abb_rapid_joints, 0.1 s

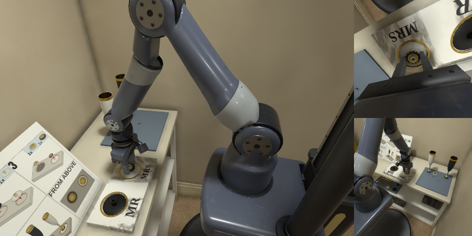R joints 0 46 102 0 31 0, 455 4 39, 1 0 -100, 0 100 0, 37. Torso joints 517. Base. Camera 142 444 638, 22 -77 -60, -96 -27 -2
MoveAbsJ [-0.5,46.3,102.0,0.3,31.3,0.1], vmax, fine, tool0;
g_MoveTo 37.3;
Set_torso [516.7];
Set_base [0.0,0.0,0.0];

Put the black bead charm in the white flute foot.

MoveAbsJ [-0.5,46.9,102.0,0.3,30.7,0.1], vmax, fine, tool0;
g_MoveTo 0.1;
Set_base [0.2,0.0,0.0];
